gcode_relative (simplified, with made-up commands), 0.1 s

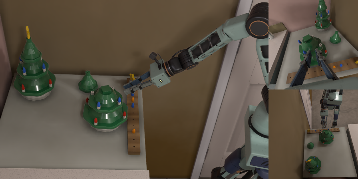R 611 -34 178, 79 16 -59, 20 -98 0, 19. Camera 434 1155 1269, 9 -73 -67, -98 -18 6

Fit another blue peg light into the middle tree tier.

G91 G1 X-5.2 Y-11.4 Z-16.7 A-0.1 B-0.2 C1.6 S19.2
